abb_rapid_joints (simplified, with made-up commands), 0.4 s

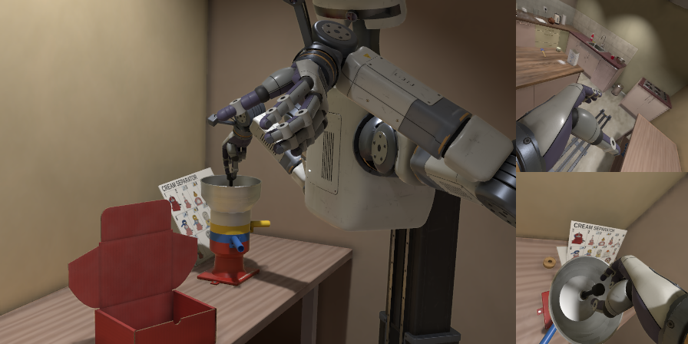R joints -33 37 85 108 27 -98 29, 109 -749 323, 0 -1 -100, 6 -100 1, 25, tips 15 19 124, 15 75 125, 7 43 70, -10 41 61, -22 40 56. L joints 2 88 35 130 42 -106 138, 447 512 626, 87 16 -46, 19 -98 1, 96, tips 15 12 123, 21 -106 124, 4 -106 125, -13 -107 122, -28 -104 102. Torso joints 841. Base. Camera 706 1358 723, -30 -94 -18, -95 30 3
T_ROB_R: MoveAbsJ [-33.3,36.8,85.0,108.2,27.3,-98.1,29.2], v10, fine, tool0;
T_ROB_R: g_MoveTo 25.2;
T_ROB_R: Set_thumb [14.5,18.9,124.0];
T_ROB_R: Set_index [14.9,74.8,124.8];
T_ROB_R: Set_middle [6.7,43.5,70.1];
T_ROB_R: Set_ring [-10.0,41.3,61.2];
T_ROB_R: Set_little [-21.6,39.6,55.9];
T_ROB_L: MoveAbsJ [2.2,88.3,35.0,130.4,41.6,-106.4,138.4], v10, fine, tool0;
T_ROB_L: g_MoveTo 96.0;
T_ROB_L: Set_thumb [15.0,12.0,123.1];
T_ROB_L: Set_index [21.1,-105.6,124.2];
T_ROB_L: Set_middle [4.0,-106.2,125.3];
T_ROB_L: Set_ring [-12.6,-106.9,121.5];
T_ROB_L: Set_little [-28.2,-104.4,102.2];
Set_torso [841.3];
Set_base [0.0,0.0,0.0];

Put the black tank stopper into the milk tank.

T_ROB_R: MoveAbsJ [-33.4,36.9,95.8,110.6,33.6,-103.7,25.1], v150, fine, tool0;
T_ROB_R: g_MoveTo 23.9;
T_ROB_R: Set_thumb [14.6,19.3,124.0];
T_ROB_R: Set_index [14.9,73.8,124.9];
T_ROB_R: Set_middle [5.9,43.4,74.2];
T_ROB_R: Set_ring [-10.0,41.4,63.9];
T_ROB_R: Set_little [-21.4,39.3,58.8];
T_ROB_L: MoveAbsJ [2.3,87.9,35.2,130.6,41.5,-106.7,138.0], v10, fine, tool0;
